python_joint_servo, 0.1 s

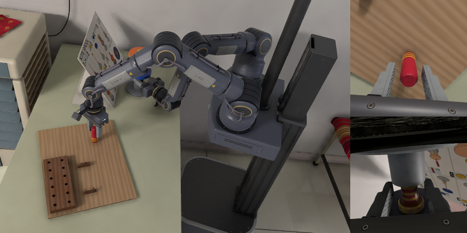R joints -47 96 -20 90 -104 82 -6, 540 -64 75, 86 -50 0, 50 86 0, 46. L joints 4 59 -21 68 -2 50 53, 583 333 66, 0 0 -100, 91 -41 0, 39. Torso joints 563. Base. Camera 154 1208 1100, 10 -72 -69, -95 -27 14
right.servo_j([-0.813, 1.681, -0.351, 1.578, -1.807, 1.435, -0.106])
right.gripper.move(0.046)
left.servo_j([0.066, 1.027, -0.364, 1.185, -0.038, 0.875, 0.925])
left.gripper.move(0.039)
torso.move(0.563)
base.move(0.000, 0.000, 0.000)

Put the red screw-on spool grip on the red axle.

right.servo_j([-0.806, 1.682, -0.357, 1.568, -1.808, 1.430, -0.114])
left.servo_j([0.069, 1.035, -0.363, 1.183, -0.037, 0.866, 0.924])
